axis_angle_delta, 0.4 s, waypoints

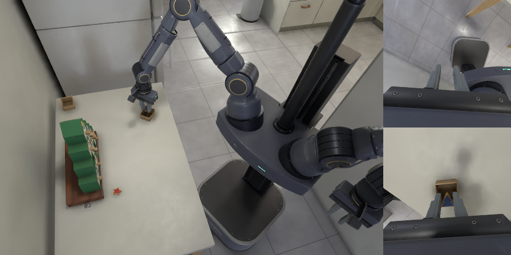R 305 -517 64, 0 0 -100, 41 -91 0, 23. L 235 322 295, 0 0 -100, 0 -100 0, 25. Base. Camera 743 190 1012, -45 -41 -80, -74 67 7

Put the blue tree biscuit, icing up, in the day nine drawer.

right position: 0.0 -0.1 -0.3; rotation: -0.56 0.44 0.70 0.2; gripper: 2.2
left position: 0.0 0.0 0.0
base: 0.0 0.0 0.0
